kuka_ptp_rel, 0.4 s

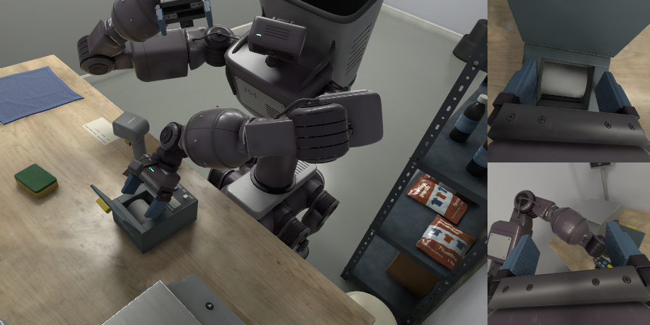R joints 96 51 -3 143 -112 80 62, 475 -67 457, 58 81 -7, 78 -58 -23, 94. L joints 137 50 -113 115 -120 60 105, 695 42 109, 64 -2 -77, -3 -100 0, 84. Torso joints 138. Camera 1016 553 807, -59 -43 -68, -68 72 13

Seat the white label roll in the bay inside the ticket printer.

R: PTP_REL {A1 0.10, A2 -0.01, A3 -0.05, A4 0.04, A5 -0.01, A6 0.05, A7 0.09}
L: PTP_REL {A1 2.93, A2 3.22, A3 1.51, A4 3.93, A5 2.59, A6 0.89, A7 -2.58}
L: GRIP(94.0)
